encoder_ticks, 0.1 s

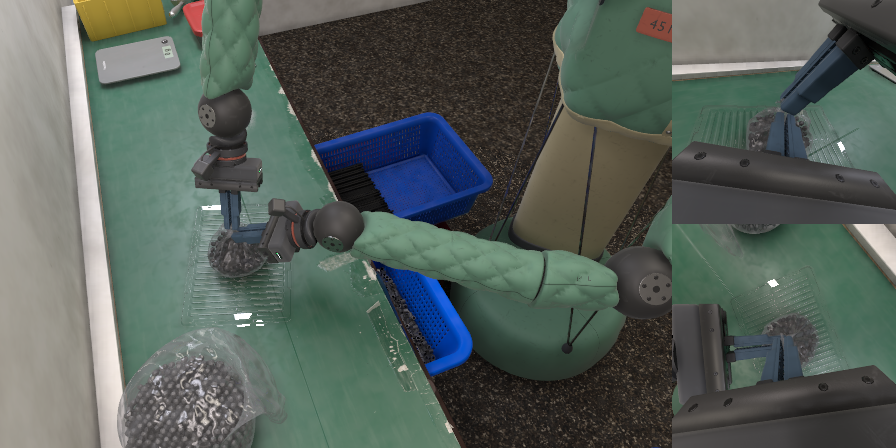R joints -35 139 -25 112 -126 -10 62, 623 -638 847, 39 13 -91, 33 -95 0, 3. L joints 51 -16 -79 70 -137 28 3, 624 -626 815, 18 -91 -38, -98 -19 0, 2. Torso joints 645. Camera 1107 -196 1614, -57 -27 -78, -42 91 -1
1645,3631,1763,3327,612,1934,2751,3,2625,1863,1151,2847,495,2362,2082,2,645

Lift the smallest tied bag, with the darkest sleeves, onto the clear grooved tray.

1644,3631,1762,3327,612,1933,2751,2,2624,1863,1152,2847,494,2361,2082,2,645
